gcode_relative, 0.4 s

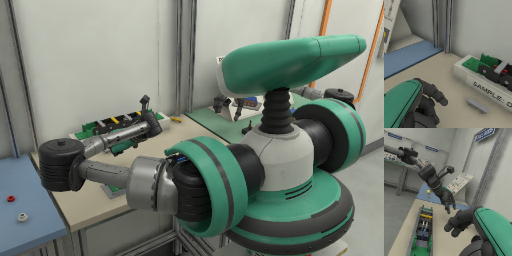R 487 -257 1027, -26 54 -80, 28 83 47, 69, tips 15 5 125, 23 89 125, 6 89 126, -10 40 66, -22 39 59. L 586 130 957, 52 -31 -79, -51 -86 1, 48, tips 15 -3 124, 15 -90 125, 7 -43 74, -10 -40 66, -22 -39 59. Base. Camera -386 555 1562, 72 -53 -45, -58 -81 4

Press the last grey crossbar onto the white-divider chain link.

T2 G91 G1 X43.6 Y-1.9 Z-8.9 A0.0 B0.1 C23.6 S47.9
